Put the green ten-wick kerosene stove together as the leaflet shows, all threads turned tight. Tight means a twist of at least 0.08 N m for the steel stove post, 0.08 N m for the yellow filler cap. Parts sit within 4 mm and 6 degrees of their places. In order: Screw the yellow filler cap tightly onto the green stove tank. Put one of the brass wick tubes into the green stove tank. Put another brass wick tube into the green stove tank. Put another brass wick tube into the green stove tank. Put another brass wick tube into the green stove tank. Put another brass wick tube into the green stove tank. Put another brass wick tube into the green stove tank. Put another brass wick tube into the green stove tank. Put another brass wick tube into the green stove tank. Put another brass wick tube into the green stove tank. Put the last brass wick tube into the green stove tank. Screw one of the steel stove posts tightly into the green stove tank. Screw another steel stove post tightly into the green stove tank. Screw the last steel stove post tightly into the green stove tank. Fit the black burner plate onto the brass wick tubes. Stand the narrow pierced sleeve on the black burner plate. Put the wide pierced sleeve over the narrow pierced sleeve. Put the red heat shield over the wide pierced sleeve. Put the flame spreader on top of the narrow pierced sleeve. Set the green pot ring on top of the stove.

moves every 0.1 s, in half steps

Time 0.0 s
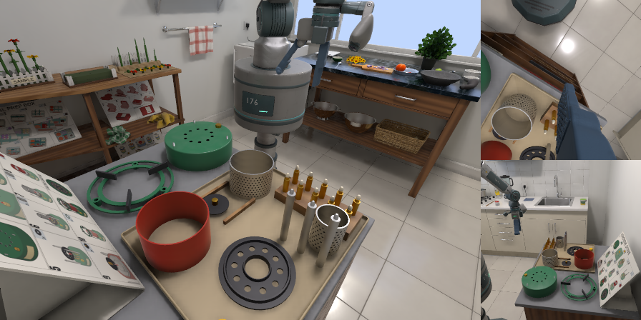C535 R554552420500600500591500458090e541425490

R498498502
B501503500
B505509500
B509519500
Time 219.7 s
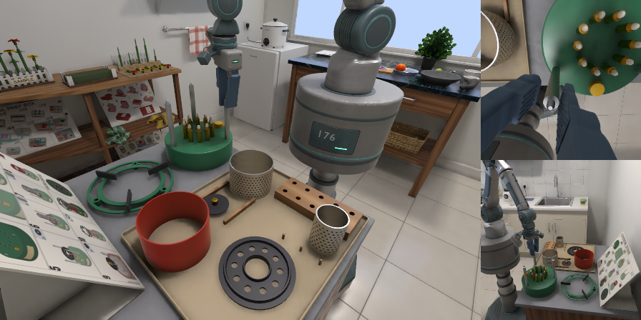C535 R492569422500600500450500587025e548430439

R502416502
R508422480500494500500
R517462444500484500500
R521508414502476498525
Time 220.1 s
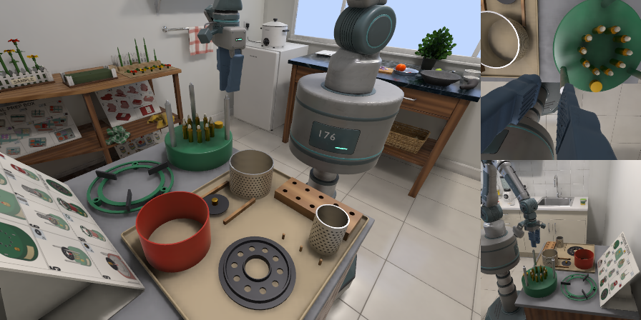C535 R494557415499600500444500583025e557426440

R523536403502472498500
R525548403500472500500
R528550405498472500500
R528550405498472500500
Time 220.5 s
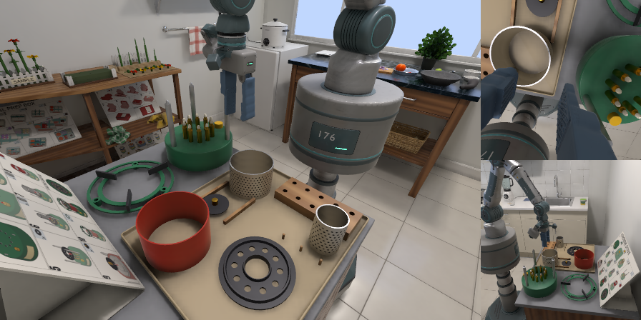C535 R498567395500600501429499571050e552430429

R526550405498472500500
R525550403498470500500
R527550403498470500500
R527550403496472501500
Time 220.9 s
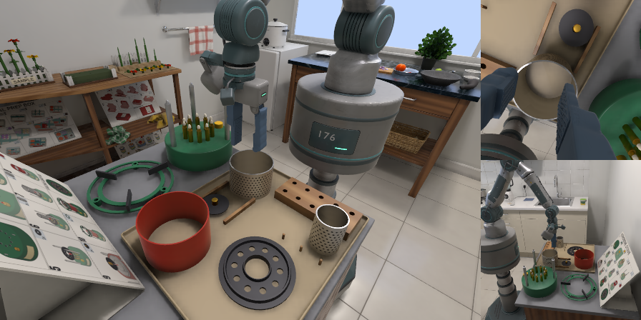C535 R503577375499600501416499554050e548437415

R527550403496472501500
R525550403498472498500
R525550403498472500500
R525550403498472500500
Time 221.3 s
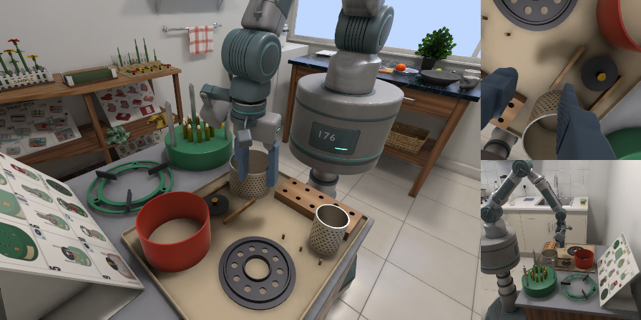C535 R507587357500600501408499539050e546447400

R526550405498472500500
R525550403498472500500
R526550405498472500500
R526550405498472500500
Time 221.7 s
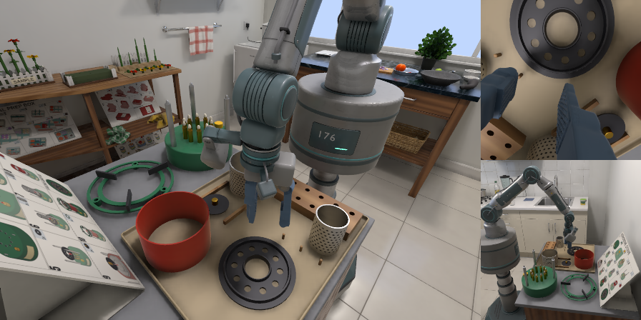C535 R513598335500600501402499518050e547459386

R524550405498472500500
R522542418498476500500
R517530442496482501500
R510516467496490501500
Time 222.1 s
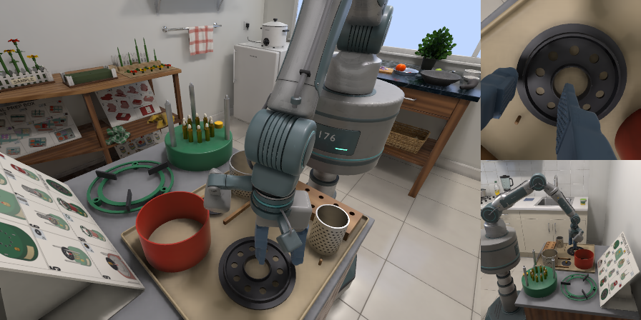C535 R517606320499600501400499503050e549471376

hold
hold
R500498502
hold
hold
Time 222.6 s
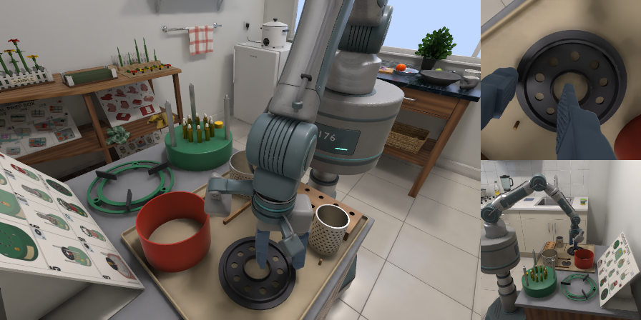C535 R517607319499600500400499502050e549472375

hold
R500498502
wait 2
R498510500500498500500
R496524501
R502528500
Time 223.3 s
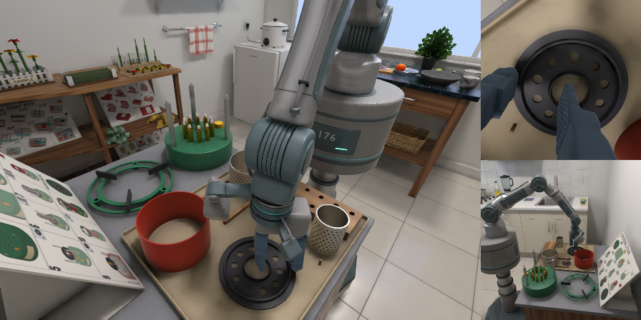C535 R517609318499600500400499501050e548474374

R508520500
R511512502
R507510503
hold
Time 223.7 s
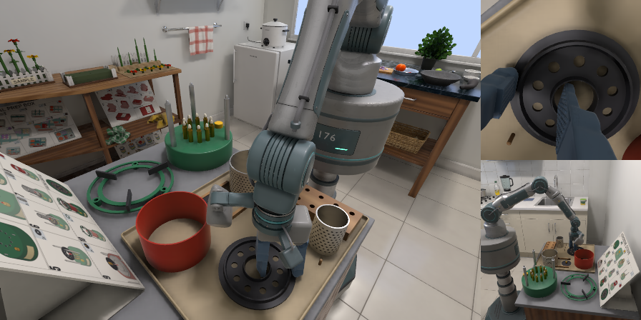C535 R518613318499600500400499501050e548476373

R500502502500500500491
hold
hold
hold
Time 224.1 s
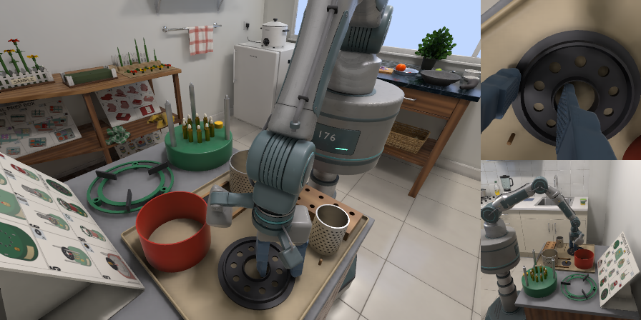C535 R518613318500600500400500501047e548477373

hold
R500496502500500500492
R500490502
R500486502
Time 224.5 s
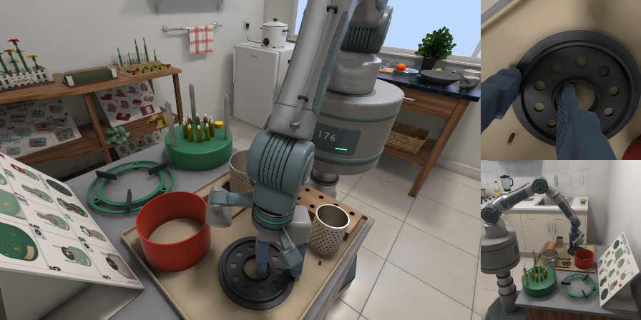C535 R518613318500600500400500501046e548476373

R502482502
R502486502
hold
hold
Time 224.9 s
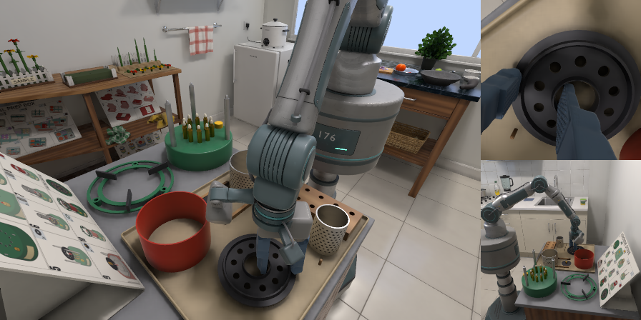C535 R518611318500600500400500501046e548475373

R500476500
R500454502
R498422509
R494402522500502500500
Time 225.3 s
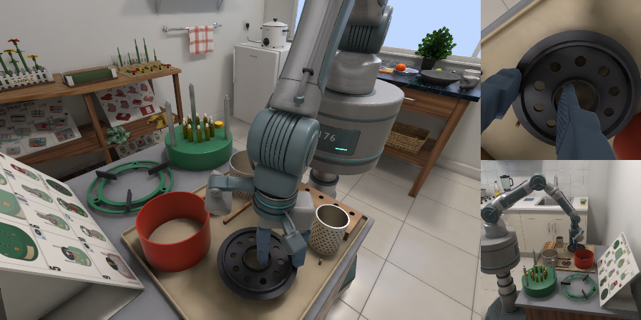C535 R518603319500600500400500501046e550469376

R484396540500506500500
R475406560502510500500
R467426578502514500500
R461440591502516500500
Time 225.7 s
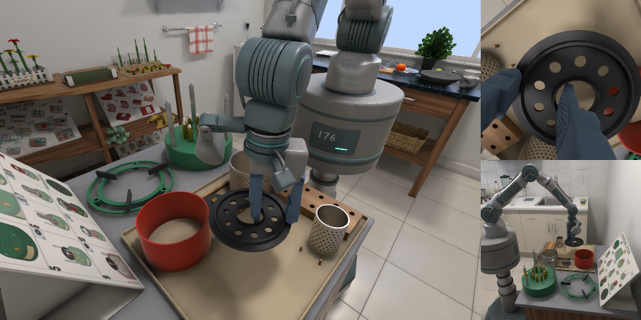C535 R513584330499600500400499508046e550454388

R459452600502518500500
R459456602502518500500
R459458602502516500500
R459456602500516500500
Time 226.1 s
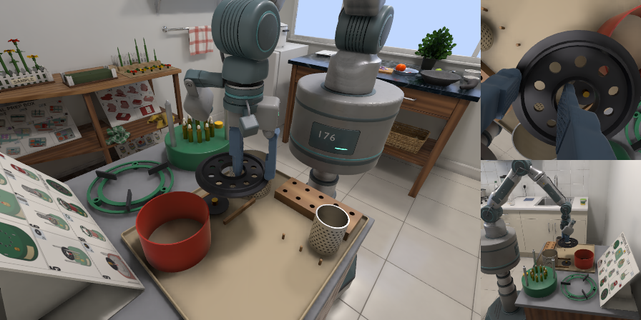C535 R504575350500600500402500520046e548444402

R459456602502518502500
R459456602502518502500
R459458602502518500500
R457458602502518500500
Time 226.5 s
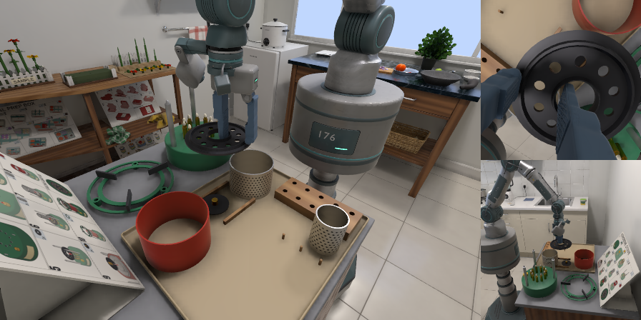C535 R496568368500600499405500530046e548437416

R457458602502518502500
R459456600502516502500
R461456602502516500500
R459456602502518500500
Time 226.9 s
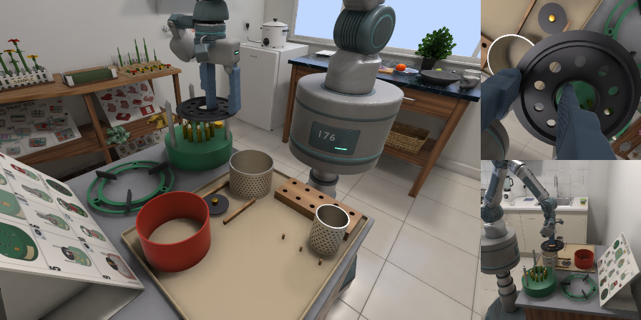C535 R486559392500600499410500543046e549432428

R457456602502518502500
R457460600502518502500
R459480602502516502500
R460508596502516502500
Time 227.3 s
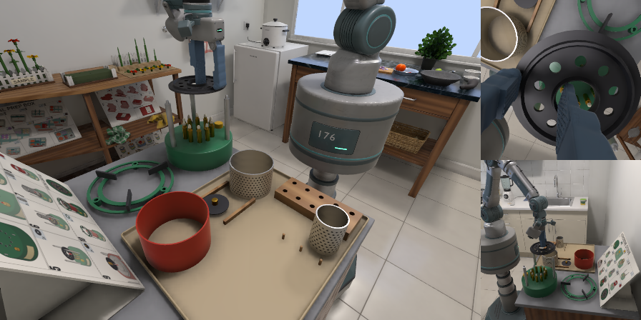C535 R477552412500600500416500554046e549430438

R471552571502512500500
R484588542502508500500
R495610517
R501606506
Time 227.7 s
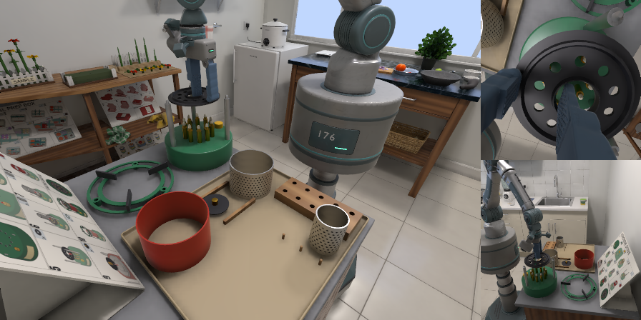C535 R472568422501600500419500559046e537436439

R504584501
R504556501498500502500
R504526501
hold
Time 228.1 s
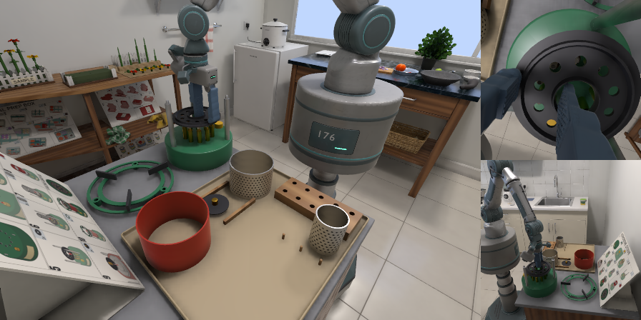C535 R473581423500600500419500559046e530442437

hold
hold
hold
R502498500
hold
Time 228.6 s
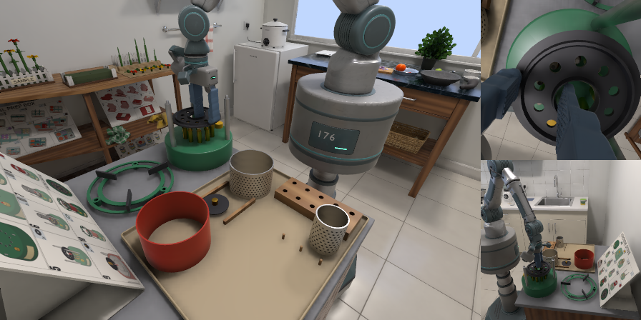C535 R473581423500600500419500559046e530442437

R504498499
hold
hold
hold
R502502500
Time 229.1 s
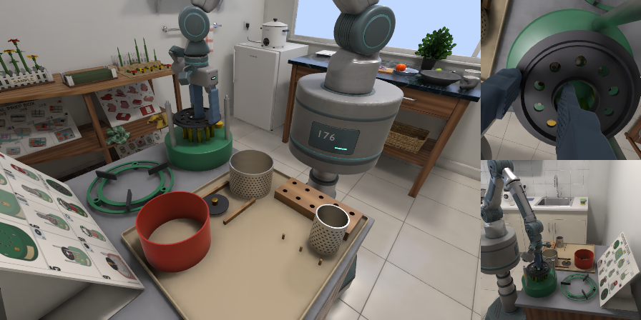C535 R473581422500600500419500559046e530442437

R504510499
R504514501
R504512501
R502512502
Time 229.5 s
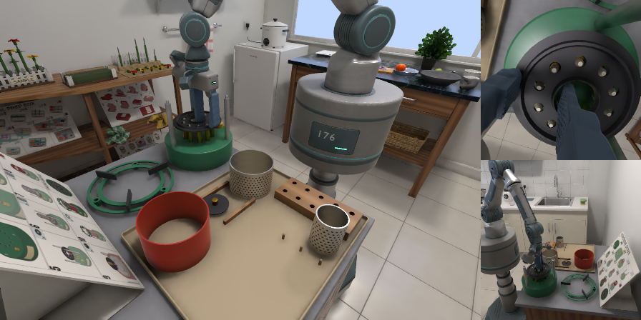C535 R473585422500600500419500559046e528444437

R502510502
R502504502
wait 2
R502496500
R502490500
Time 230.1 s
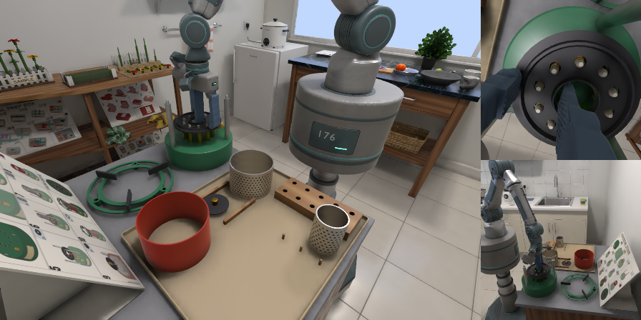C535 R473585422500600500419500559046e527444436

hold
R504492501
hold
hold
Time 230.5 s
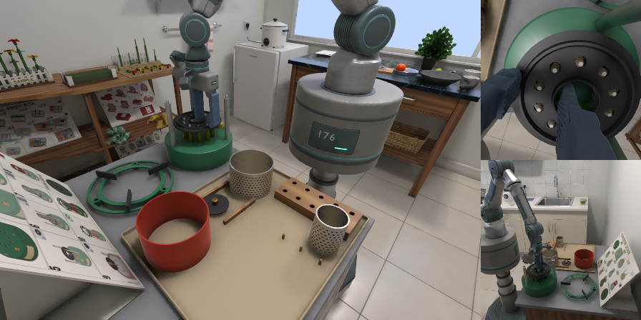C535 R473584422500600500419500559046e528444436

R502496502
hold
R503494504
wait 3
R502500502
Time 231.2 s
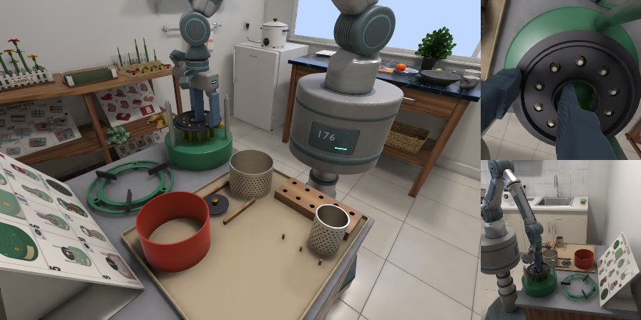C535 R473584422500600500419500559046e528443437

R502504502
R502506502
R504504501
R504502501
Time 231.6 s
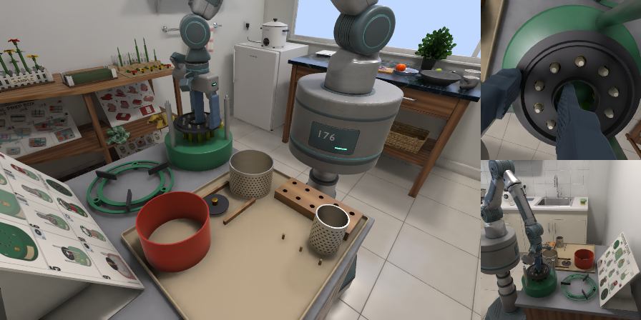C535 R473586423500600500419500559046e527444437

R502498500
hold
hold
R502502502
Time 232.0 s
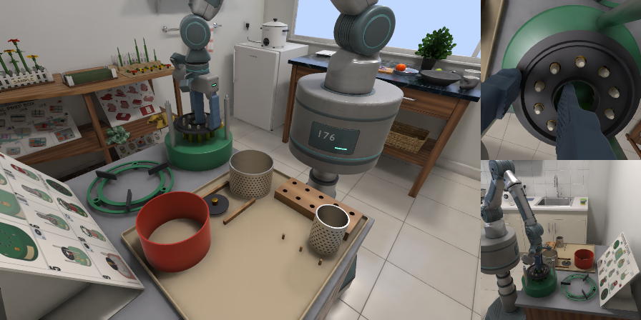C535 R473586422500600500419500559046e527444436

R502508502
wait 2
R504500501
hold
R504500501500500500510
R504500501500500500507
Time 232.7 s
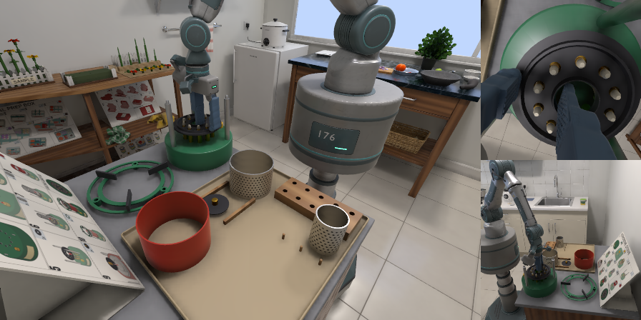C535 R473587422500600500419500559046e526445436

hold
hold
hold
R502494502
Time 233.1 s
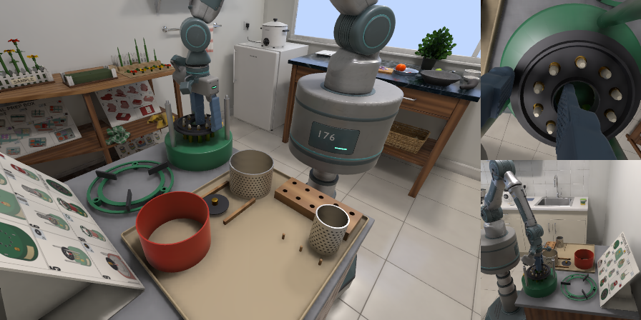C535 R473588422500600500419500559053e526445436

R500488502
R498472502
R504458499
R526454476500496500500
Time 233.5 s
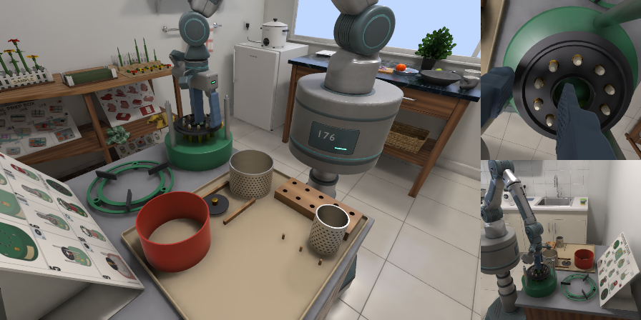C535 R473583423500600500419500559053e529443437

R551462451500490500465
R569480429500486500500
R578498421500484500500
R582508418500484500500
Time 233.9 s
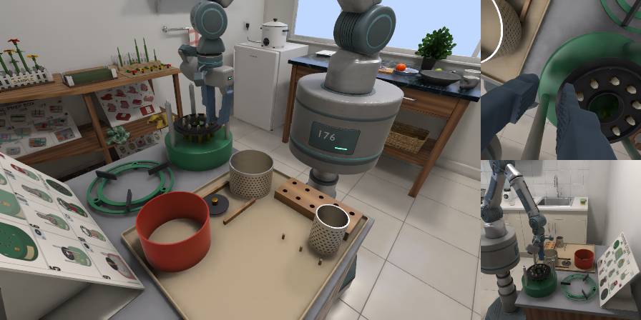C535 R485579410500600500415499552018e538438431

R583508418500484498500
R583508418498484498500
R583508418498484498500
R582508418498482500500
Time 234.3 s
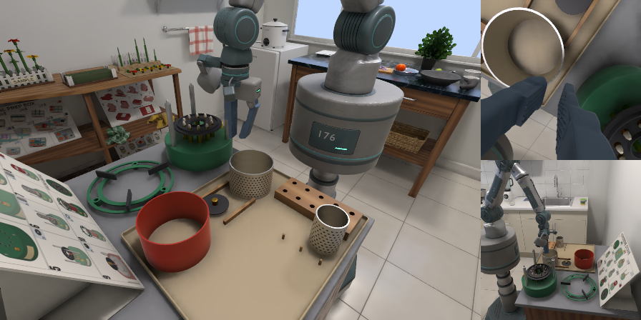C535 R500581395500600500410499543018e545437421

R583508418498482500500
R583508416498484498500
R583508416500484498500
R581508416500484498500
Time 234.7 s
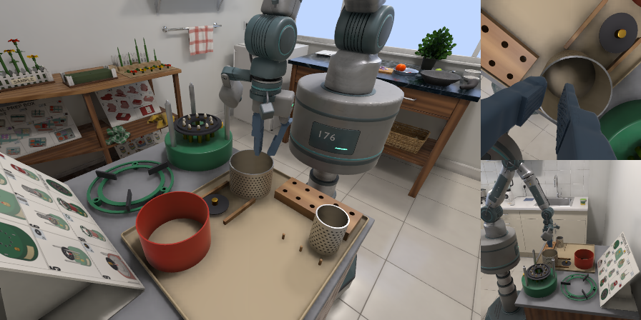C535 R519583375499600501405499530018e553437410

R582508418498484498500
R583508418498484498500
R583508416498484498500
R583508416498484498500
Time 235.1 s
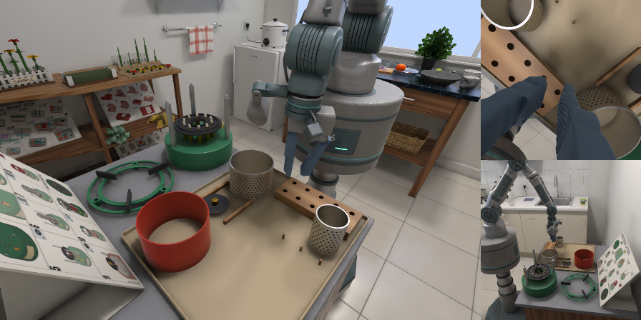C535 R533585360499600501402499521018e561439400

R581510416498484498500
R580510419498482498500
R576508421498484498500
R561506437500488498500
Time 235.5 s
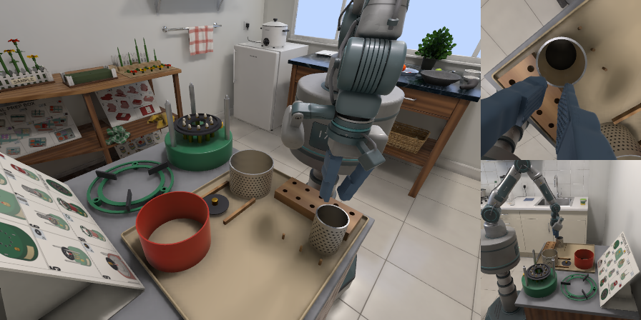C535 R552587341499600500400499508018e570443391

R542504457500492498500
R520500480
R505498495498498498500
hold
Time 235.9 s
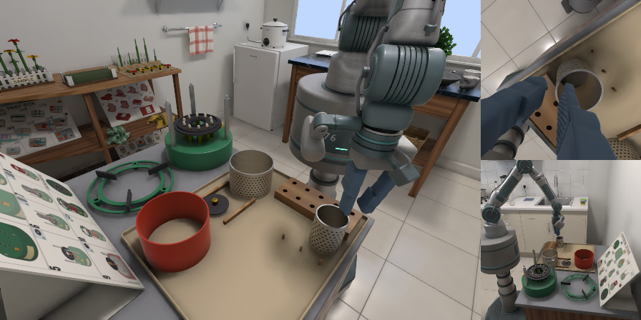C535 R558588335500600500400500504018e573445387

R498498502
hold
hold
R498498502
hold
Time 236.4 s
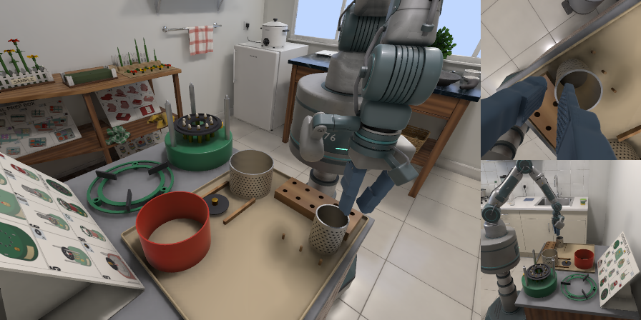C535 R557588335500600500400500503018e573445387

R498498502
hold
hold
R500506500
R498514500
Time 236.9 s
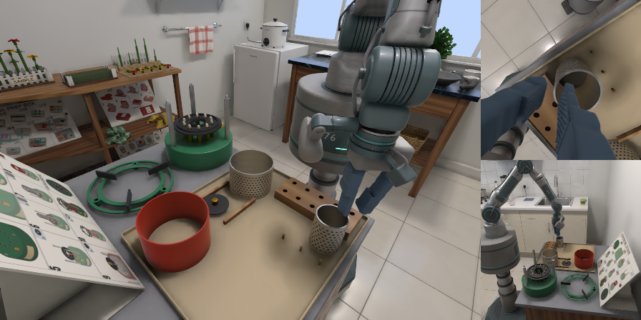C535 R557589335500600500400500503018e572446387

R498524500
R500530500
R502540502
R502544502
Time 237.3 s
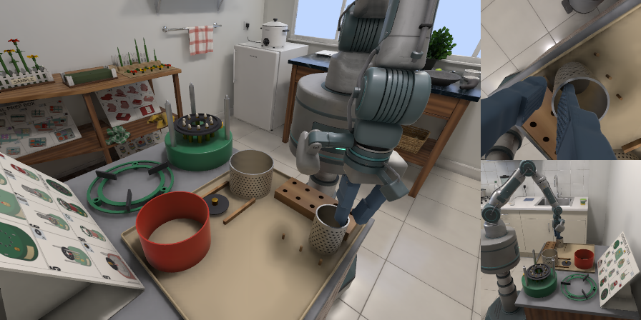C535 R557597335500600500400500503018e571450383

R502534502
R505520503
R505508503
hold
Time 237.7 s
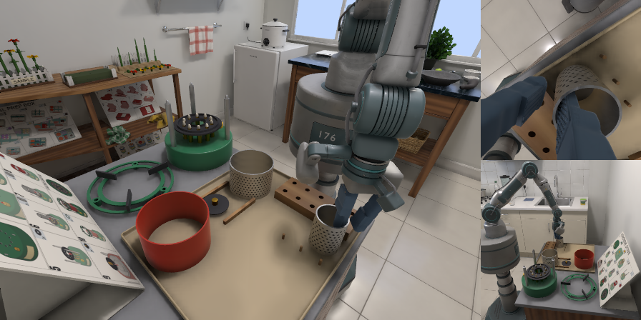C535 R558601335500600500400500504018e571453380

hold
R500496502500500500482
hold
hold
hold
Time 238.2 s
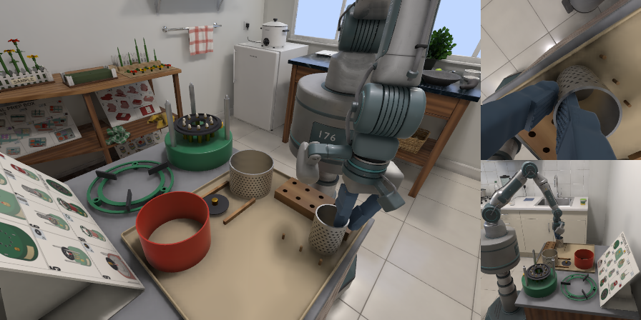C535 R558601335500600500400500504005e571453380

R500494502
R500480502
R498460502
R495430507
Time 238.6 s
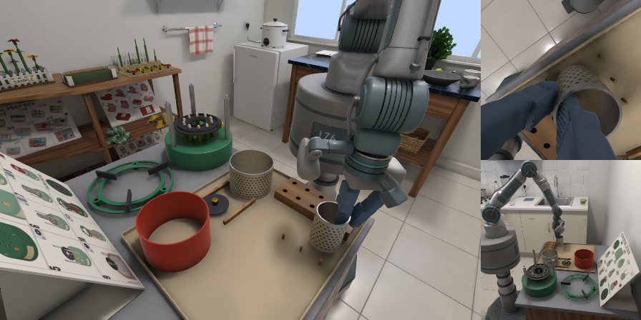C535 R558597335500600500400500504005e571451382

R489408515
R470410535
R450430557
R435452572
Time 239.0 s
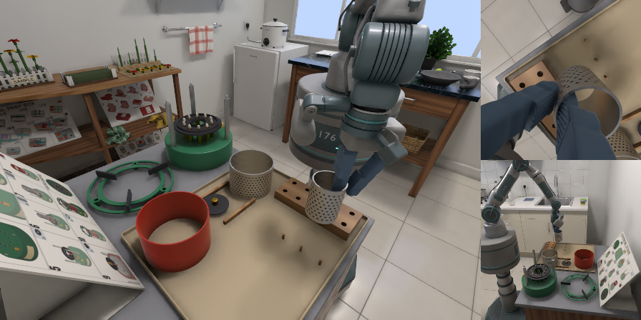C535 R554582340500600500400500503005e571440395

R428466580
R427472584
R427474584
R427476584
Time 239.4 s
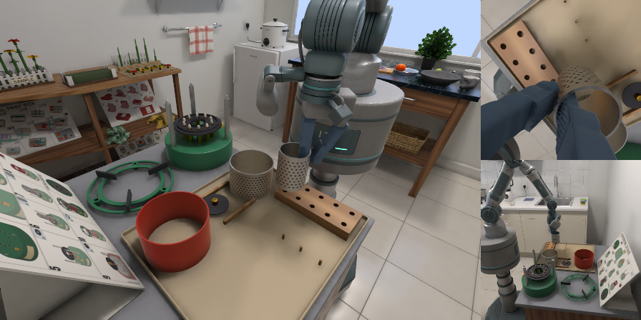C535 R537575358501600499400501504005e565434407

R427476584
R427476584
R427476582
R427476582
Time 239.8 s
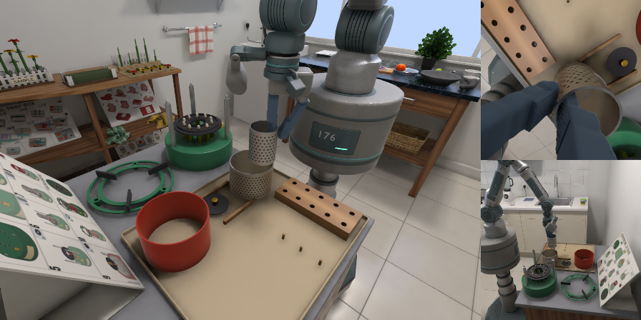C535 R522570374501600499400501504005e560430418

R427476584
R429474584
R429474582
R427476582
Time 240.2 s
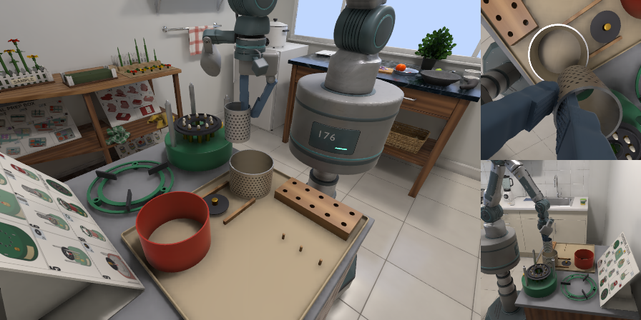C535 R508566389501600499400501504005e557429428

R427476582
R427474582
R427474582
R429476584
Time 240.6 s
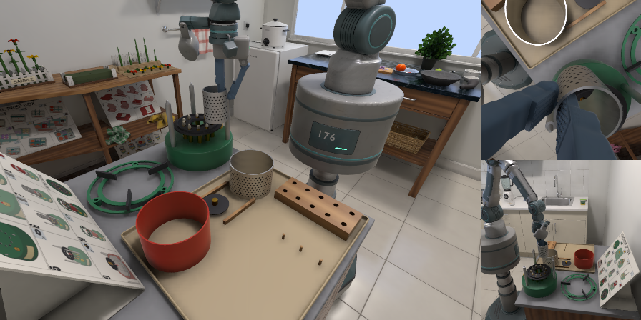C535 R491560408501600499400501504005e552429435

R429484582
R435510574
R445538562
R467548537
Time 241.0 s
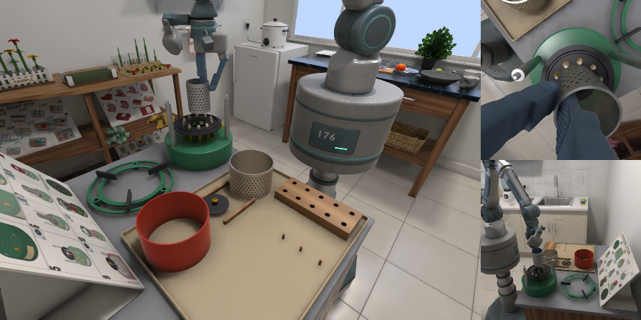C535 R478562423501600499400501504005e544432441

R487542517
R501524504
hold
hold
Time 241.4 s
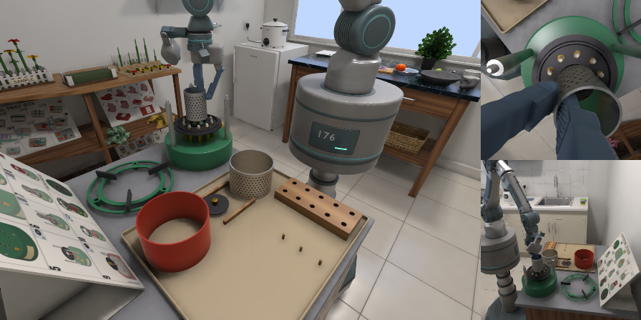C535 R476568425500600500400500503005e539435440

hold
hold
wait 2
R504496499
hold
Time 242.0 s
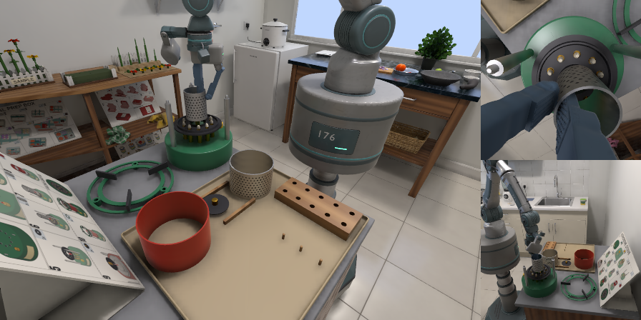C535 R476568425500600500400500504005e539435440

hold
hold
R504506501
R504514501
R504518501
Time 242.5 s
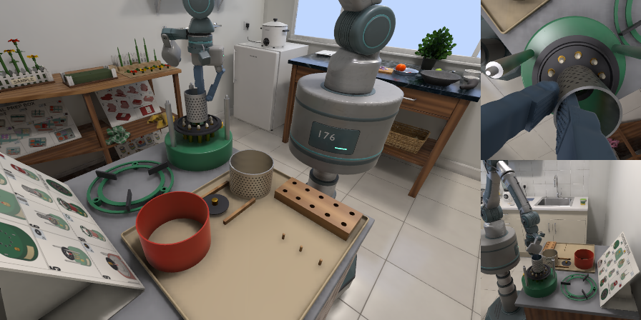C535 R476570425500600500400500503005e538435440

R502516502
R502516502
R502512502
R502506502
